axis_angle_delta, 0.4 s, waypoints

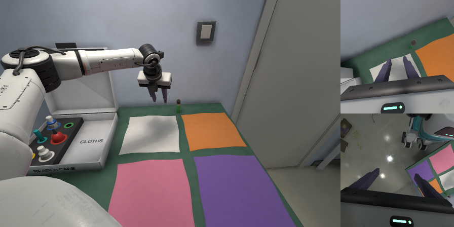R 345 -274 472, 0 0 -100, 0 100 0, 128. L 603 478 125, 40 21 -89, 46 -89 0, 43. Base. Head 38 36. Camera 139 54 495, 64 50 -59, 61 -79 0

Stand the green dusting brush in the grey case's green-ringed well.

right position: 0.0 0.0 0.0; rotation: 0.67 0.74 0.01 0.1
left position: 8.3 -4.1 -1.8; rotation: 0.03 -0.04 -1.00 6.6; gripper: 4.6
base: 0.0 0.0 0.0
head: -0.2 -0.1
